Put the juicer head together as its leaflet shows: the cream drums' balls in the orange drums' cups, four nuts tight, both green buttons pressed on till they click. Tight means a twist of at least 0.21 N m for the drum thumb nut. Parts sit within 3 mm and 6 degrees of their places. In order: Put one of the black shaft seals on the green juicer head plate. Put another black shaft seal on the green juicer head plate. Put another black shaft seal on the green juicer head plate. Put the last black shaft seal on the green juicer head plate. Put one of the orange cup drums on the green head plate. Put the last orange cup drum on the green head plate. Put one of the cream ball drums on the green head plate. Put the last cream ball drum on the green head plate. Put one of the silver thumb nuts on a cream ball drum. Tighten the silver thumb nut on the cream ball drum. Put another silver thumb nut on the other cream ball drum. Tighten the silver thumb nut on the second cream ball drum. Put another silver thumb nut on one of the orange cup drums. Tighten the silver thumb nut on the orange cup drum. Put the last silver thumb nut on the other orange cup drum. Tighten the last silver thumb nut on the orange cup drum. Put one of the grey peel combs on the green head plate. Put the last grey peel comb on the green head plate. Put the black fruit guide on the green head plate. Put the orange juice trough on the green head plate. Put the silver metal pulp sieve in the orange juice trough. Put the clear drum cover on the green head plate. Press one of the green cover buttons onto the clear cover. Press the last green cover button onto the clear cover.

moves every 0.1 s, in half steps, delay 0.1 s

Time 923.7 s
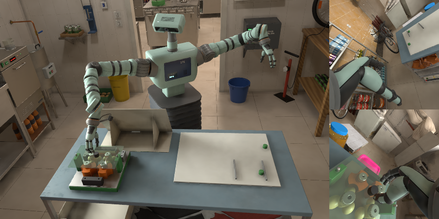C532 R393709507499600500468499405034t512516604i520562605m505563606e386643599 L639670632500600500464500593081t513510603i518411604m503411605e624657720

hold
R499494503
hold
hold
B501502505
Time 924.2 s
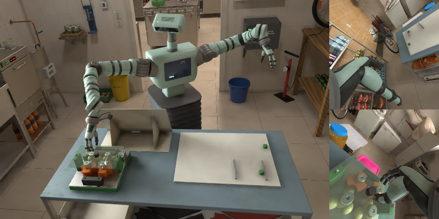C532 R393707507499600500468499405034t512516604i520562605m505563606e386643600 L639670632500600500464500593081t513510603i518411604m503411605e624657720

B503509518
B505517535
B506523550
B507527558
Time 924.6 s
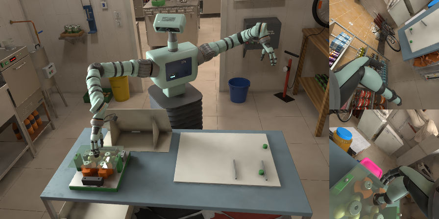C532 R405707502499600500474500404034t512516604i520562605m505563606e394643594 L644669640501600500459500591081t513510603i518411604m503411605e625657727

B507527558
R499496504 B507524551
B505517537
B502509519
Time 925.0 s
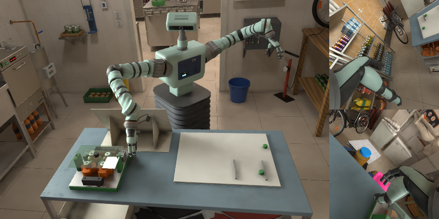C532 R449706491498600499490499400034t512516604i520562605m505563606e421643579 L662670668500600499444500583081t513510603i518411604m503411605e625657750

B504503513
B511502522
B520503538
B527505551
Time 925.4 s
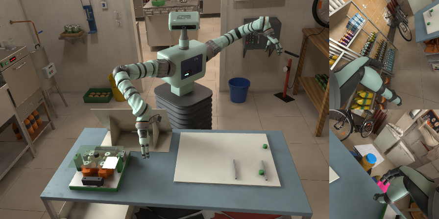C532 R462706487499600499496499400034t512516604i520562605m505563606e431643573 L663669677501600499439501579081t513510603i518411604m503411605e624657756

B530507557
B529507556
B525505549
B518504535
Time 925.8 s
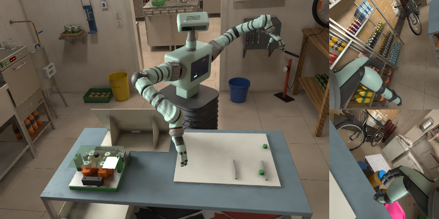C532 R506707472498600500513500401034t512516604i520562605m505563606e459643553 L673670692500600500427500568081t513510603i518411604m503411605e619657765

B508502516
hold
hold
hold
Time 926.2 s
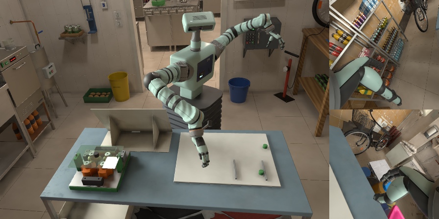C532 R522706469499600499519499402034t512516604i520562605m505563606e469643547 L674670700500600499422500563081t513510603i518411604m503411605e616658769

hold
hold
hold
hold
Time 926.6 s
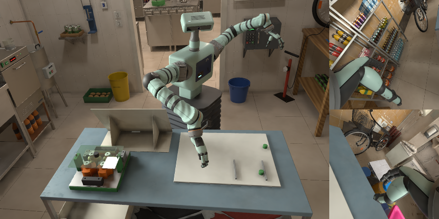C532 R522707469499600499519500402034t512516604i520562605m505563606e470643546 L674670699500600500422500563081t513510603i518411604m503411605e617657768

hold
hold
hold
E484500
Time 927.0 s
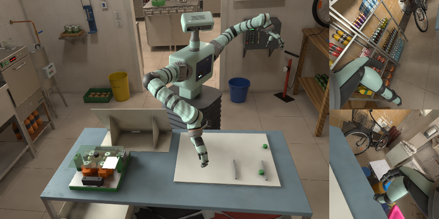C532 R521706469499600499519499402034t512516604i520562605m505563606e470643546 L674669700500600500422500563081t513510603i518411604m503411605e617657768

E456500
E426500
E408500
E410500
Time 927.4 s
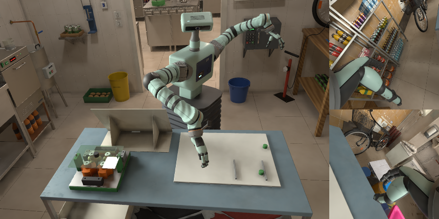C532 R522707469499600499519499402034t512516604i520562605m505563606e470643546 L674670699500600500422500563081t513510603i518411604m503411605e617657768

E434500
hold
hold
hold
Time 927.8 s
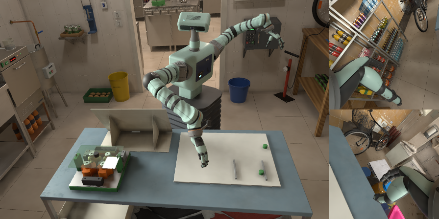C532 R521707469499600499519499402034t512516604i520562605m505563606e470643546 L674669699500600500422500563081t513510603i518411604m503411605e617657768

hold
hold
hold
R503498503
R522504507500504500500
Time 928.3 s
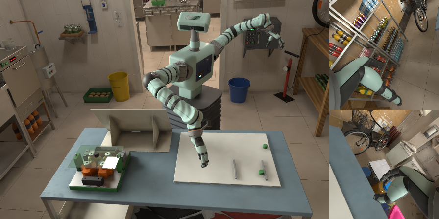C532 R522707469499600499519499402034t512516604i520562605m505563606e470643546 L674670699500600500422500563081t513510603i518411604m503411605e617657768

R542510511500510500500
R563516516500514500500
R579520521500516500500
R588522522500516500500
